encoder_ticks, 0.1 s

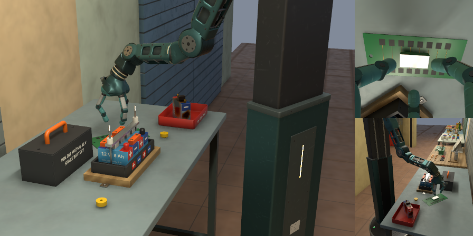R joints -14 19 63 31 -54 128, 504 151 859, -1 0 -100, -59 -80 1, 58, tips 0 -38 152, 32 19 153, -32 18 153. Torso joints 841. Base. Camera -842 1039 1450, 71 -62 -35, -66 -75 0
1892,2259,2766,2400,1438,3504,58,0,-38,152,32,19,153,-32,18,153,841,0,0,2048

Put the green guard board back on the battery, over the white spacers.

1890,2274,2686,2412,1519,3494,58,0,-38,153,32,19,153,-32,18,153,841,0,0,2048
